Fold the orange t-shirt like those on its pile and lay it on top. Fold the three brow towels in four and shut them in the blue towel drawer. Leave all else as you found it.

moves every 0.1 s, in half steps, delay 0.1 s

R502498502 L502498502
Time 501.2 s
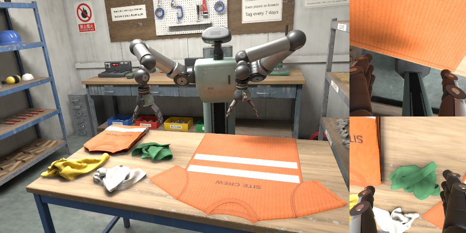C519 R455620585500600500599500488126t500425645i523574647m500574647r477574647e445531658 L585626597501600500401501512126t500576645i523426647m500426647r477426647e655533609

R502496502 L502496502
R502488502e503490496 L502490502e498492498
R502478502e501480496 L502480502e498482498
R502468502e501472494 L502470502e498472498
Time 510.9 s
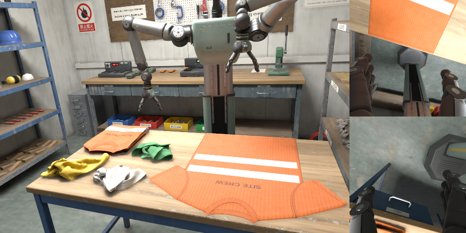C519 R446643712500600500599500515126t500425645i523574647m500574647r477574647e428496714 L584564597501600500401501512126t500576645i523426647m500426647r477426647e655471609

Re521502551
Re525504555
Re525506553
Re527512552
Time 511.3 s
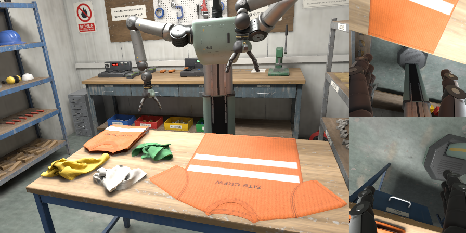C519 R446643711500600500599500515126t500425645i523574647m500574647r477574647e433496726 L584564597501600500401501512126t500576645i523426647m500426647r477426647e655471609

Re532514557
Re536518559
Re538520560
R500498502e539524556
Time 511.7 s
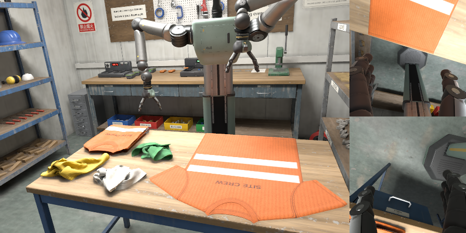C519 R446643712500600500599500515126t500425645i523574647m500574647r477574647e440499738 L584564597501600500401501512126t500576645i523426647m500426647r477426647e655471609

R500498502e543532555
Re545536553
Re548540551
Re546540547
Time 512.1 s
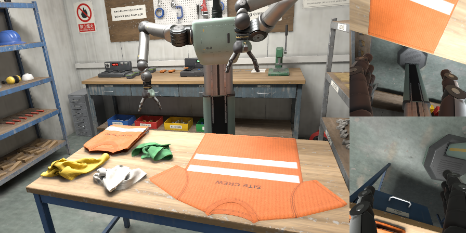C519 R446643711500600500599500515126t500425645i523574647m500574647r477574647e449505751 L584564597501600500401501512126t500576645i523426647m500426647r477426647e655471609

R502498502e545544541
Re550550540
R502498502502500502500e548550535
Re531534522
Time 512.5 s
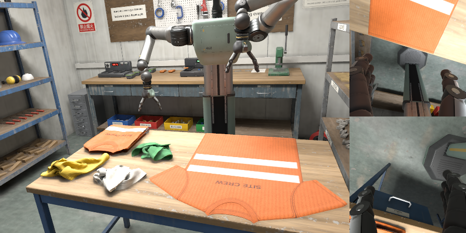C519 R446643712500600500599500515126t500425645i523574647m500574647r477574647e460515761 L584564597501600500401501512126t500576645i523426647m500426647r477426647e655471609

R502498500500500500500
R502500500
hold
hold
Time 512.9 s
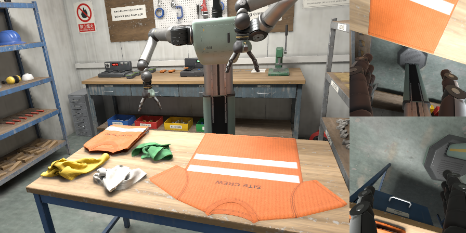C519 R446643712500600500599500515126t500425645i523574647m500574647r477574647e464519763 L585564597501600500401501512126t500576645i523426647m500426647r477426647e655471608

R498492487500490500500e476488486 L499506506500486500500t500499500i500501500m500501500r500501500
R493484472500480500500t500503502i500498501m500498501r500498501e453468469 L494514511500474500500t500496502i500502501m500502501r500502501
R489478461500476500500t500514505i500493503m500493503r500493503e442462459 L489520514500470500500t500484505i500508503m500508503r500508503
R486474455500476500500t500503500i500497500m500497500r500497500e441460453 L487522514500468500500t500497500i500503500m500503500r500503500
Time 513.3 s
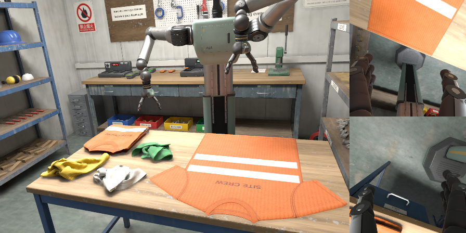C519 R445641708500600500597500525126t500425646i523573647m500573647r477573647e459516760 L583566598501600500400501500126t500574646i523427647m500427647r477427647e653472608

R485472447500474500500t500502498i500497499m500497499r500497499e435456442 L487524518500468500500t500498498i500503499m500503499r500503499
R486470443500474500500e443470443 L486526520500468502500i500501498m500501498r500501498
R484468440500476500500t500500498i500498499m500498499r500498499e457484456 L484530521500468502500t500500498i500502499m500502499r500502499
R483466438500476502500t500502500i500499500m500499500r500499500e464496461 L484534523500470500500t500498500i500501500m500501500r500501500
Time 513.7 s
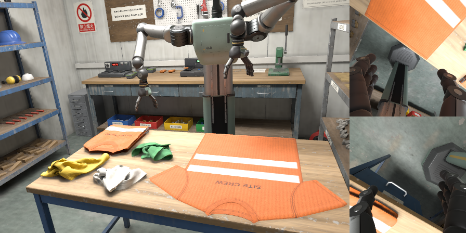C519 R441635696501600500590499543121t500430645i523568647m500568647r477568647e446508748 L580572601500600500403500475119t500569645i523432647m500432647r477432647e650474604

R482466434500476502500t500516504i500492502m500492502r500492502e465502459 L481534525500470500500t500484503i500508502m500508502r500508502
R480470431500476500500t500502500i500498500m500498500r500498500e465508459 L479536525500468500500t500498500i500503500m500503500r500503500
R480474429500476500500t500502499i500497499m500497499r500497499 L477538526500468500500t500498499i500504499m500504499r500504499
R483478428500474500500i500499499m500499499r500499499 L477540528500468500500t500502498i500502499m500502499r500502499
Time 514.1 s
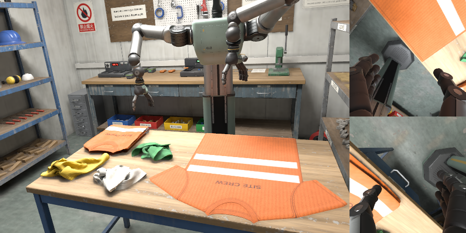C519 R437628681500600500581500558109t500437647i523564648m500564648r477564648e439509739 L575579606501600500412501453107t500562647i523437648m500437648r477437648e643478600

R484484432500474500500t500500498i500497499m500497499r500497499 L477542528500470502500i500503499m500503499r500503499
R484488434500476500500t500502499i500496500m500496500r500496500 L477542528500470502500t500498500i500504500m500504500r500504500
R486494432500474502500t500504500i500496500m500496500r500496500e469526448 L477542528500468500500t500496500i500504500m500504500r500504500
R487498428500472502500t500504501i500498500m500498500r500498500 L476544530500468500500t500496500i500504500m500504500r500504500
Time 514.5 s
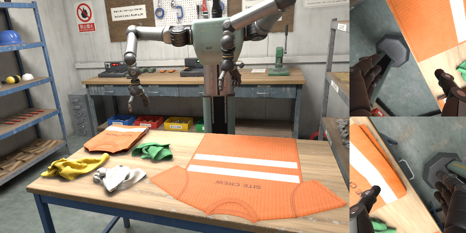C519 R433625665500600500568499573106t500437645i523560647m500560647r477560647e431511728 L569589612500600500425501434104t500563645i523441647m500441647r477441647e634484595

R485500424500472500500t500516502i500492501m500492501r500492501 L474544530500468500500t500496500
R484500420500472500500t500501500i500498500m500498500r500498500 L474544530500470500500t500497500i500504500m500504500r500504500
R485500416498470500500t500501499i500496500m500496500r500496500 L476544530500470500500t500497500
R485502412498470502500t500498498i500497499m500497499r500497499 L476544530500468502500t500497500i500505500m500505500r500505500
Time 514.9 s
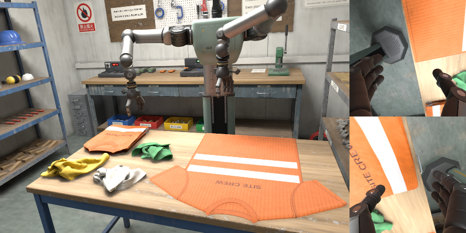C519 R429626648500600500551500586094t500444646i523556647m500556647r477556647e425517713 L563599618501600501442501418096t500559645i523445647m500445647r477445647e623492591

R486502410500472502500t500501499 L476542530500468502500t500496500e448532497
R484502408500472502500t500503500i500496500m500496500r500496500 L476542530500468500500t500496500i500505500m500505500r500505500e445534498
R482502407500472502500t500504500i500497500m500497500r500497500 L475540528500470500500t500496500
R484504408500470500500t500504500i500495500m500495500r500495500 L477540528500470500500t500496500i500504500m500504500r500504500
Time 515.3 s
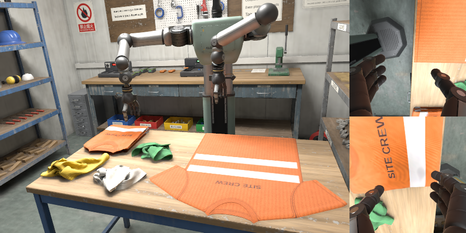C519 R425627628500600500531500595090t500444645i523552647m500552647r477552647e421522696 L557608624501600500464501407088t500555645i523450646m500450646r477450646e612499590

R486502410500470500500t500504500 L477540526500468502500t500496500i500503500m500503500r500503500
R486502410500472502500t500504500i500495500m500495500r500495500 L479538527500468502500t500496500i500504500m500504500r500504500
R485502414500472502500t500504500 L481536525500470500500t500496500
R487504416498470502500t500504500i500496500m500496500r500496500e516512413 L481534525500470500500t500496500i500504500m500504500r500504500
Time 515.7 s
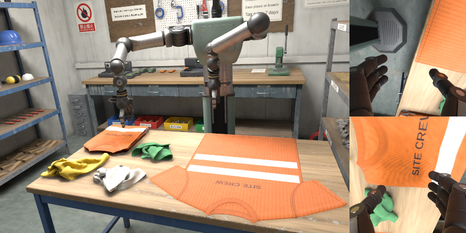C519 R421628607500600500509500600081t500448645i523547646m500547646r477547646e422527677 L552617629500600500487500401080t500551645i523454646m500454646r477454646e603508590

R488504421498470502500t500504500i500496500m500496500r500496500 L482532523500468500500t500496500i500504500m500504500r500504500
R487500425500472502500t500504500i500495500m500495500r500495500 L484530521500468500500t500496500i500505500m500505500r500505500
R490502431500472500500t500504500 L484528520500470500500t500496500
R491502435500472500500t500504500i500496500m500496500r500496500 L487524518500470502500t500496500i500504500m500504500r500504500
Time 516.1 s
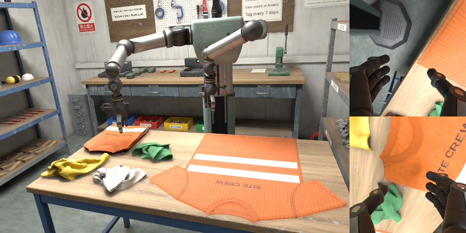C519 R418629590500600500487500599073t500452645i523542646m500542646r477542646e426530660 L547624634501600501510500401072t500547645i523458646m500458646r477458646e596516591

R492502446500470502500t500504500i500497500m500497500r500497500 L489520516500468502500t500496500i500503500m500503500r500503500
R494500452498470502500t500505500i500496500m500496500r500496500 L491518515500468500500t500496500i500504500m500504500r500504500
R495498462498472502500i500496500m500496500r500496500 L492516513500470500500t500495500i500504500m500504500r500504500
R497498471500474502500t500505500 L494512511500472500500t500495500i500503500m500503500r500503500e486514508
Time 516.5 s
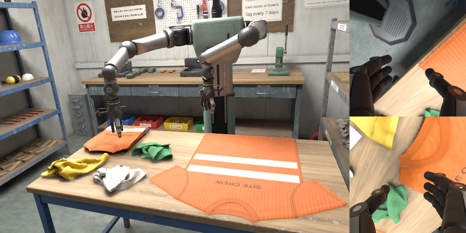C519 R416630578500600500465500594065t500456645i523538647m500538647r477538647e432531646 L544629636500600501534500406064t500543645i523462646m500462646r477462646e592523593

R499498486500484502500t500505500 L499506508500482500500t500495500
Rt500503500 L502500502t500494499i500503500m500503500r500503500
Rt500509499i500495500m500495500r500495500 Lt500488498i500507499m500507499r500507499
R504498503500500500500t500501500i500499500m500499500r500499500 Lt500499500i500501500m500501500r500501500
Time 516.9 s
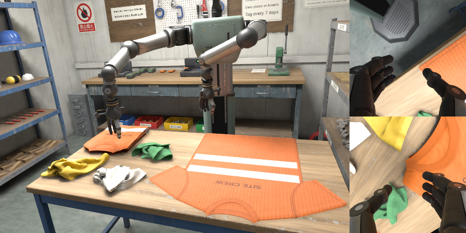C519 R415630575499600500456500590058t500460645i523536647m500536647r477536647e435531641 L543630637500600501544500410055t500538645i523465647m500465647r477465647e590524593

Rt500501500 Li500498500m500498500r500498500
Ri500502500m500502500r500502500
hold
hold
R504496503 L504498503
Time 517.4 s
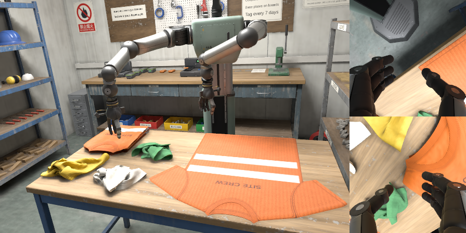C519 R415631575500600500456500590055t500463645i523536647m500536647r477536647e435531640 L544630637500600501543500410055t500537645i523464646m500464646r477464646e590524593

R503496505
L504498503
R504496503
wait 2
B501499503
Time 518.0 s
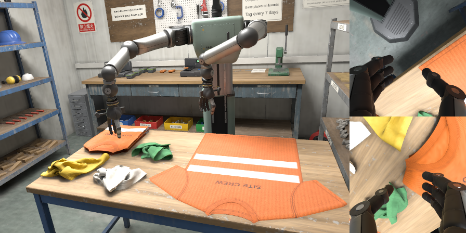C519 R415630575500600500456500590055t500463645i523536647m500536647r477536647e435531641 L544630638500600501543500410055t500537645i523464646m500464646r477464646e590524593

B503496510
B506491522
B509487534
B513483544
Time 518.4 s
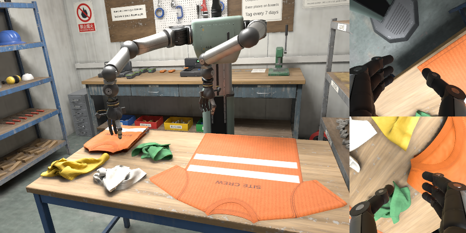C519 R418630569500600500454500589055t500463645i523536647m500536647r477536647e435531635 L544630636500600500546500411055t500537645i523464646m500464646r477464646e592524593

B516480553
B518476561
B520474569
B522473572
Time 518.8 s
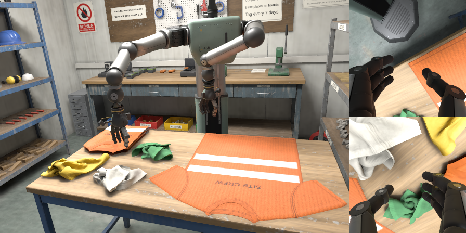C519 R430630541500600500440500580055t500463645i523536647m500536647r477536647e438531609 L545630627500600501560500420055t500537645i523464646m500464646r477464646e599524592

B523472577
B523471578
B523471577
B522472574
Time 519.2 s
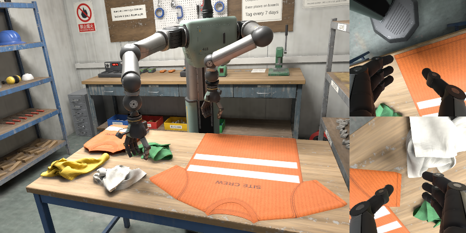C519 R457630505500600500423500564055t500463645i523536647m500536647r477536647e448531573 L548630614500600501576500435055t500537645i523464646m500464646r477464646e609524593

B521474572
B520476567
B517478559
B515481550
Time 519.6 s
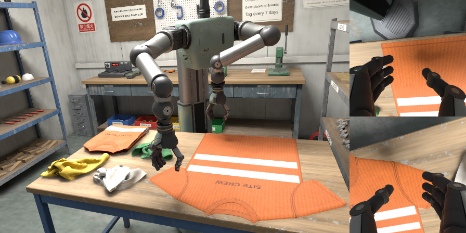C519 R489630477500600500411500547055t500463645i523536647m500536647r477536647e466531542 L555630604500600501588500453055t500537645i523464646m500464646r477464646e619524596

B511485540
B508489529
B505493518
B502497507
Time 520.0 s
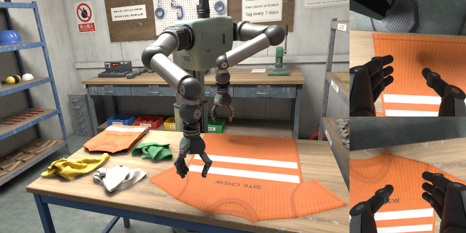C519 R510631464500600500406500535055t500463645i523536647m500536647r477536647e478531526 L559630598500600501594501465055t500537645i523464646m500464646r477464646e624524599

hold
hold
hold
hold
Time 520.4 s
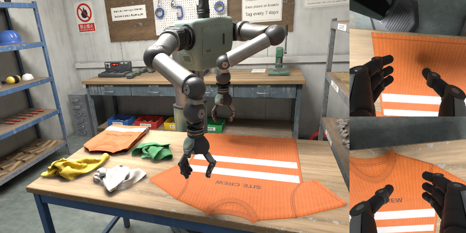C519 R512630464500600500406500534055t500463645i523536647m500536647r477536647e480531524 L560630598500600501594500466055t500537645i523464646m500464646r477464646e624524599

R500500502 L502502502
R499510504 L501512504
R497522506 L499524508
R495536505 L498536510
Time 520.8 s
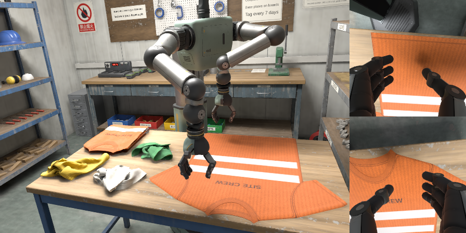C519 R512631463500600500406500534055t500463645i523536647m500536647r477536647e480532524 L560631598500600501594500466055t500537645i523464646m500464646r477464646e624525599

R495544505500502500500 L500544510
R495550505 L500550510e499552508
R493550505 L500552510498502500500e504564513
R495548507 L502552511e502556513
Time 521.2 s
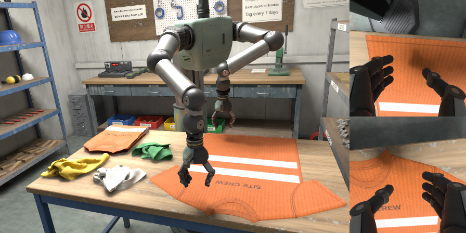C519 R511641464500600500406500535055t500463645i523536647m500536647r477536647e483537525 L560641600500600501594500466055t500537645i523464646m500464646r477464646e623533600

R495546507 L502548511e503554515
R495538505 L501538508e505550517
R497530504 L499530506e503540515
R499518504 L499522504
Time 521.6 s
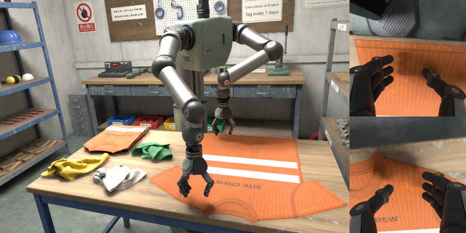C519 R509652464500600500406499534055t500463645i523536647m500536647r477536647e487543525 L560651601500600500594500465055t500537645i523464646m500464646r477464646e624545603

R499512504 L499516504
R499508504 L502510502
R501508504 L502508502
R501506504500502500500 L501506504
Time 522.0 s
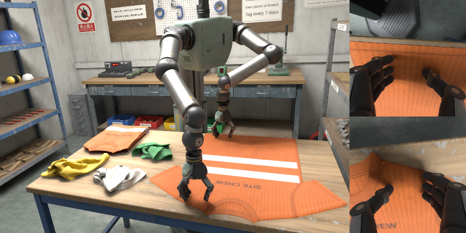C519 R509655464500600500406500535055t500463645i523536647m500536647r477536647e490545526 L560655601500600500594500465055t500537645i523464646m500464646r477464646e624549604

R501502506 L499506504
R499498506
hold
R499498504
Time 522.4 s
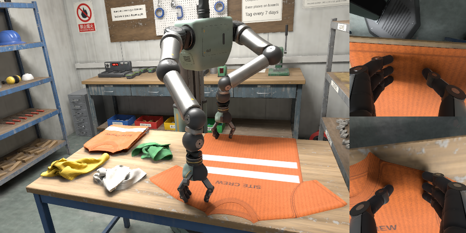C519 R509657464500600500406500535055t500463645i523536647m500536647r477536647e491546526 L560656602500600500594500465055t500538645i523464646m500464646r477464646e624550605

hold
hold
R499500504 L500502502i500499501
L500504502m500499501r500499501
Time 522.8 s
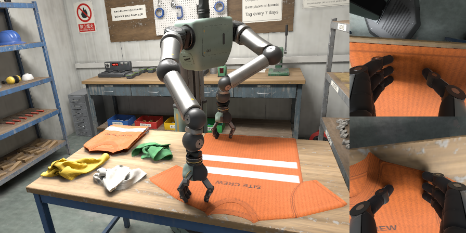C519 R509657464500600500406500535055t500463645i523536647m500536647r477536647e491546526 L560656602500600500594500465055t500538645i523464646m500464646r477464646e624550605

R499502504 L500506502
L500508502
hold
hold
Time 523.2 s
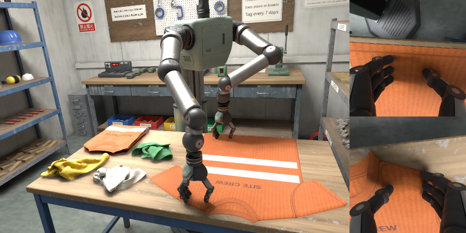C519 R509657464499600500406499535055t500463645i523536647m500536646r477536646e492547526 L559657602499600500594500465055t500538645i523465647m500465647r477465647e624550605

R501504504t500503500i500497500m500498500r500498500 L502508502500500500500t500497500i500502500m500502500r500502500
R501504504500500502500t500510499i500495500m500495500r500495500 L502506502t500494500i500503500m500503500r500503500
Rt500522494i500489498m500489498r500489498 L502506502500500500500t500481496i500510498m500510498r500510498
Rt500534488i500482496m500482496r500482496 Lt500469490i500517496m500517496r500517496
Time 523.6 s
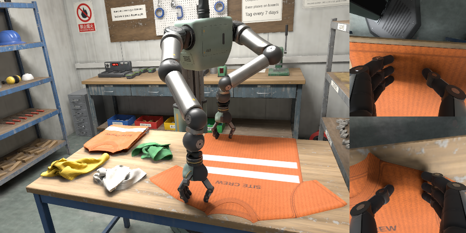C519 R509657464499600500406499535050t500466645i523533647m500533646r477534646e493547526 L559656602499600500594501465053t500536645i523466647m500466647r477466647e624550605

Rt500530489i500483496m500483496r500482496 Lt500466488i500519496m500519496r500519496
Rt500517495i500488498m500488498r500487498 Lt500478493
Rt500503502i500494501m500494501r500494501 L502500502500500500500t500493499i500507500m500508500r500508500
Rt500494506i500499502m500498502r500499502 Lt500503505i500503502m500503502r500503502
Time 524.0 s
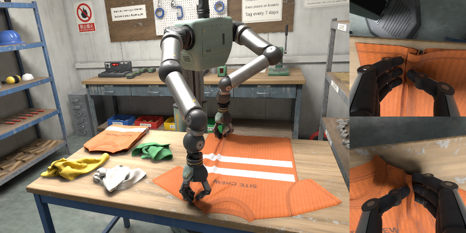C519 R509658464498600500406498535004t500495636i523516643m500516643r477516643e493547526 L559657601499600500594501465004t500506636i523484643m500484643r477484643e624550605

Rt500491506m500500502r500501502 Lt500508505i500500502m500500502r500500502
Rr500501502 Lt500508505i500499502r500499502
Rt500492504i500504502m500503502r500503502 Lt500509504i500496502m500496502r500496502
Rt500487503i500509502m500509502r500509502 Lt500514504i500490502m500491502r500490502
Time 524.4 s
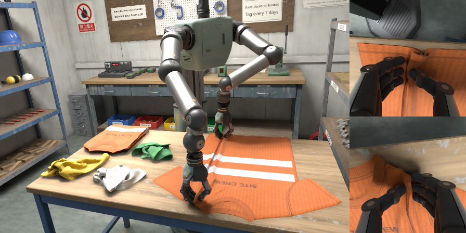C519 R509657464498600500406498535011t500487642i523516645m500516644r477516645e493547526 L559657601499600500594501465009t500512641i523485645m500485645r477485645e624550605

R499500504t500484503i500512502m500512502r500512502 Lt500517504i500487502m500487502r500487502
Rt500484502i500512501m500512501r500512501 Lt500516502i500487501m500487501r500487501
Rt500486501i500510500m500511501r500511501 Lt500515502i500489501m500489501r500489501
Rt500488501i500508500m500508501r500509501 Lt500513502i500491501m500492501r500492501
